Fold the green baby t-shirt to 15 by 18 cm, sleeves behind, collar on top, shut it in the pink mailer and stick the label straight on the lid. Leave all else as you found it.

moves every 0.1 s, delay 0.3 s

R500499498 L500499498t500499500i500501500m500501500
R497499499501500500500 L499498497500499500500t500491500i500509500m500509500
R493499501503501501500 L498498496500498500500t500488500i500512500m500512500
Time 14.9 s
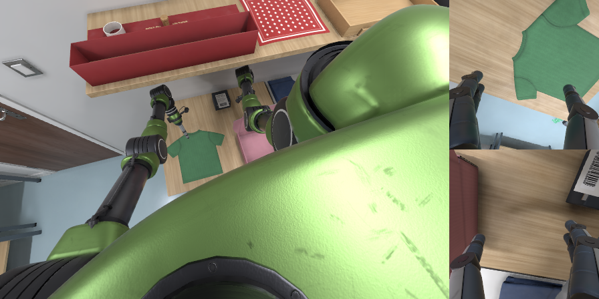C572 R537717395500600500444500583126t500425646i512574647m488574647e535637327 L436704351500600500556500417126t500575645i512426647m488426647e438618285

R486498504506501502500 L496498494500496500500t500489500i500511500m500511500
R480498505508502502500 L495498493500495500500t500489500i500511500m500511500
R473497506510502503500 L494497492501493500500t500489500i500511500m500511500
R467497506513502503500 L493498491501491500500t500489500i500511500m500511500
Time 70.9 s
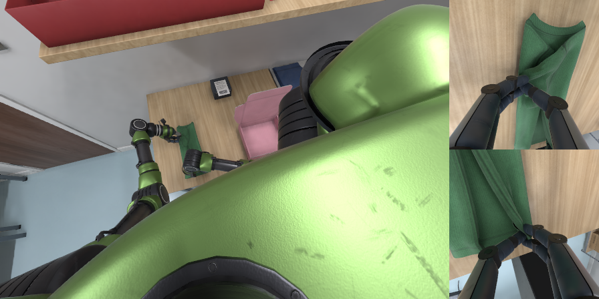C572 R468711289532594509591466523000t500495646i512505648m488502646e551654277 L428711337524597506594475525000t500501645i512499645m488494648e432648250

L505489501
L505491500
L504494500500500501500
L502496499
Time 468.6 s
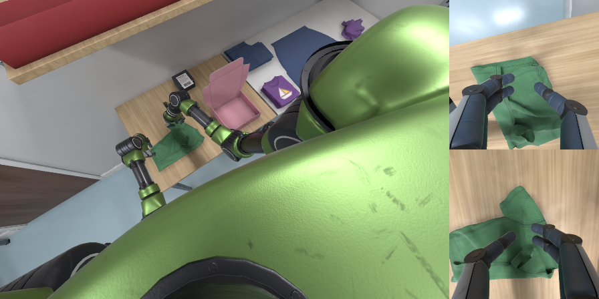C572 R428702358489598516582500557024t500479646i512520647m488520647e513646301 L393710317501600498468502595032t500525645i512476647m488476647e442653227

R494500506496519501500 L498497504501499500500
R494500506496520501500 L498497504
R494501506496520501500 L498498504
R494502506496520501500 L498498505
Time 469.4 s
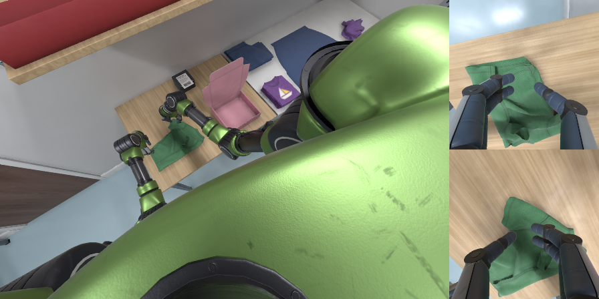C572 R424703362494599510599505510024t500479646i512520647m488520647e510645302 L391708321501600499468501595032t500525645i512476647m488476647e440652230

R494504505497517501500 L499499503
R495503504498515501500 L499499503
R496503503498511501500 L500499502
R498502503499508501500 L500499502
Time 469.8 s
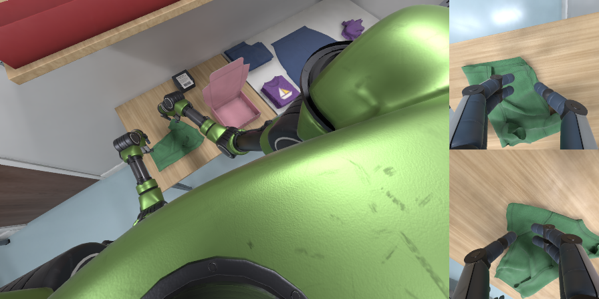C572 R421705365494600506599507485024t500479646i512520647m488520647e508644303 L390708323500600500467501594032t500525645i512476647m488476647e439652231

R499501502499505500500 L500499501
hold
R501499499
hold
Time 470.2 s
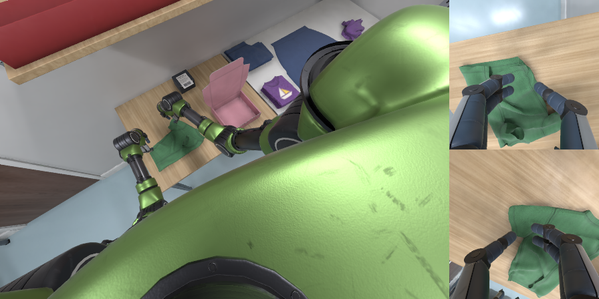C572 R420706367494600504595507470024t500479646i512520647m488520647e507643304 L390708324500600500467500594032t500525645i512476647m488476647e439651232

hold
R500501500 L500501499
R500504501500499499500 L500504499
R499507502499499498500 L499507498
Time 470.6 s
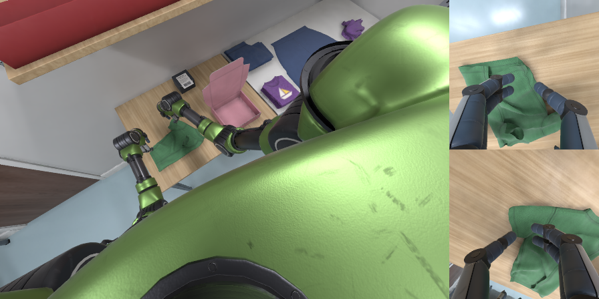C572 R419706367494600504595507468024t500479646i512520647m488520647e506643304 L390708324500600500467500594032t500525645i512476647m488476647e439651232

R498510503499499498500 L498510498500499500500
R497513504498498497500 L497512498
R498516503498498496500 L496515499499499500500
R498517503498498496500 L497517498
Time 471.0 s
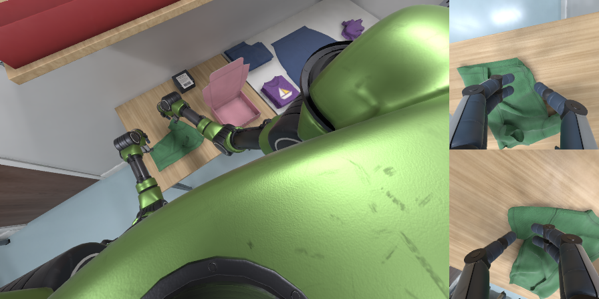C572 R419708367496600503595505469024t500479646i512520647m488520647e505642305 L389709324500600500467500594032t500525645i512476647m488476647e439651232

R499519502498498496500 L498517499499499500500
R499518501498498497500 L500517498
R500518500499498498500 L500517499
R500516500 L501516499
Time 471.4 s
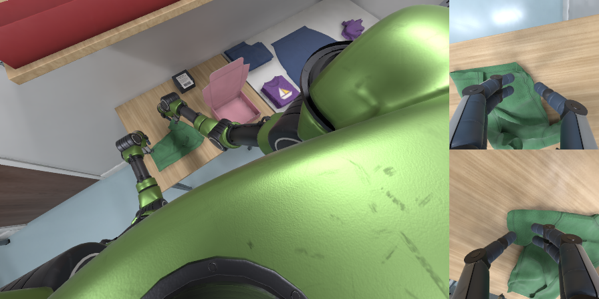C572 R418714369501600501596500471024t500479646i512520647m488520647e501638309 L388715323500600499466501594032t500525645i512476647m488476647e438651233

R501514499 L501513500
R501510499500500500500 L501509500
R501507499 L501506499
L500503499
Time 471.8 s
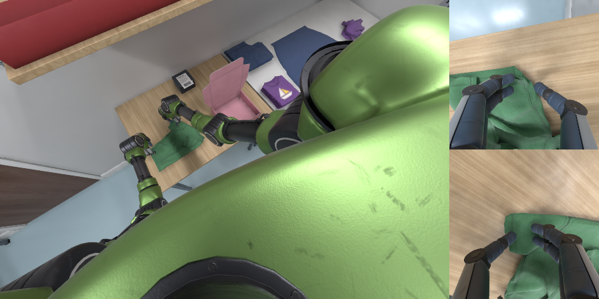C572 R418720369503600499596497473024t500479646i512520647m488520647e496634313 L388721323501600498465502594032t500525645i512476647m488476647e437651234

hold
hold
hold
R502501499t500505500i500494500m500495500 L501500498t500496500i500505500m500505500
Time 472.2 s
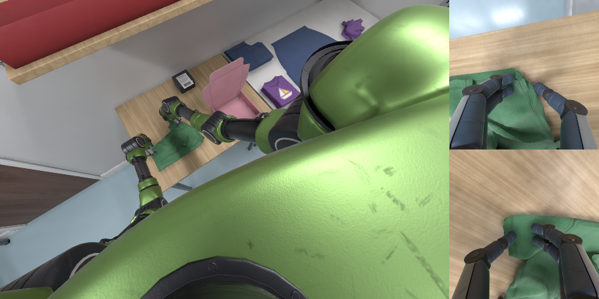C572 R418723369503600499596497473024t500479645i512520647m488520647e494633314 L388724323500600498465502594032t500525645i512476647m488476646e437651234

R503501499 L502500497
R505500498t500505500i500494500m500495500 L502500496t500496500i500505500
R505500498t500504500i500494500m500495500 L502500496t500496500i500505500m500504500
R505500498t500504500i500494500m500495500 L502500496t500496500i500505500m500504500
R505500498t500504500i500494500m500495500 L503500496t500496500i500505500m500504500
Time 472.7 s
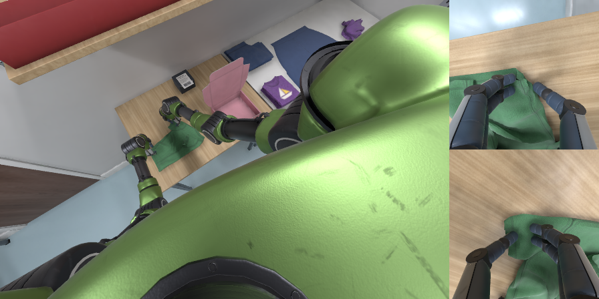C572 R418723369503600499596497473017t500483645i512516647m488517647e494633314 L388724323500600498465502594026t500522645i512479647m488479646e437651234

R505500498t500504501i500494500m500495500 L503500496t500496501i500505500m500504501
R505500498t500504500i500494499m500495500 L502500495t500496501i500505500m500504501
R504500498t500505500i500493499m500494500 L502500495t500495500i500505500m500504501
R504500498t500506500m500494500 L502500495t500494499i500506500m500505500
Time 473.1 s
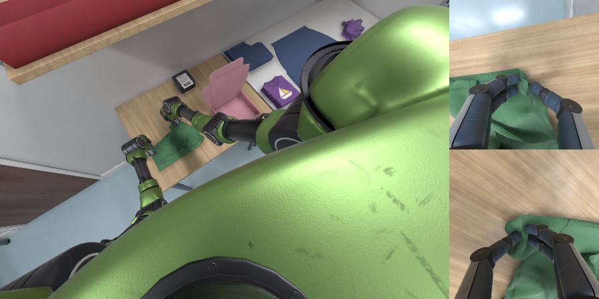C572 R419723369503600499596497473008t500487645i512511647m488512647e496634313 L388724322500600498465502594018t500518645i512484647m488483646e438651233

Rt500506499i500494499m500494499 L502500496t500494499i500506500m500505500
R503501498t500503499i500497499 L502500496t500494500i500506500m500505500
Rt500512494i500489495m500490495 Lt500495500i500506500m500504500
Rt500521489i500482491m500484492 Lt500494499i500507499m500505500
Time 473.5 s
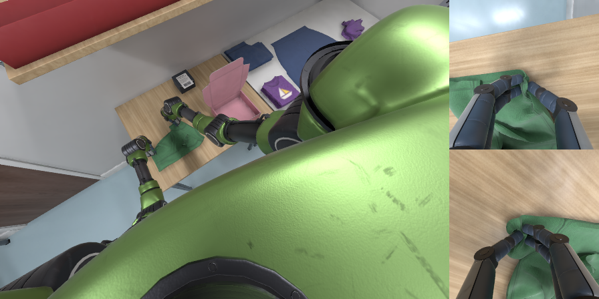C572 R420723369503600499596497473000t500490647i512505648m488507648e497635312 L389724320500600498465502594005t500512646i512491647m488490646e439651231

Rt500528484i500477488m500479489 Lt500498499m500506500
Rt500527484i500478488 Li500503499
Lt500490496i500507497m500506497
Lt500480491i500514493m500512493
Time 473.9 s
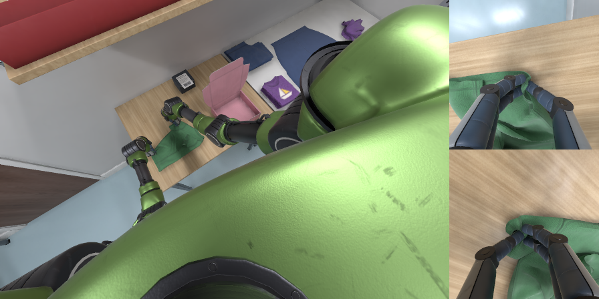C572 R420723368503600499596497473000t500491646i512504647m488505647e498636312 L389723319500600498465502594000t500511647i512495648m488494648e439652231

Lt500473485i500521489m500518490
Lt500472483i500522487m500520489
Lt500473484i500522488
R501500499 Li500521488
R501498499 L501499499
R502496499500500501500 L501498499501500500500
R502493498501500502500 L502496498
R503490497501501502500 L502494498502501501500
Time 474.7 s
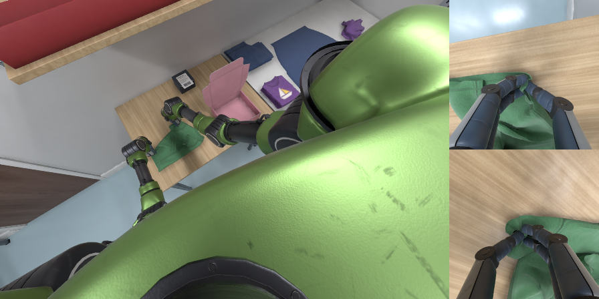C572 R420723368503600499596497473000t500492646i512504647m488504647e498636312 L389724319500600498465502594000t500508646i512497647m488495646e439652231

R504487495502501503500 L503492497503501502500
R506485493502501503500 L504490496504501502500
R507485492502501504500 L504491495504501502500
R507484491502501504500 L504491494504501503500
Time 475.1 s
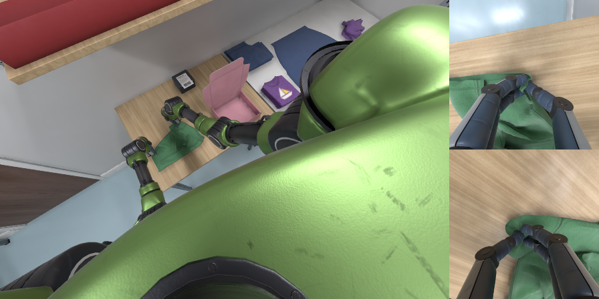C572 R421721368502600500596498473000t500492646i512504647m488504647e500638310 L390723319500600499465501594000t500508646i512497647m488496646e440652229

R508484490502502504500 L504492494504501503500
R510484488502502504500 L506492492504501503500
R512486486502502504500 L506493492504501503500
R512487485503502504500 L507494490504501503500
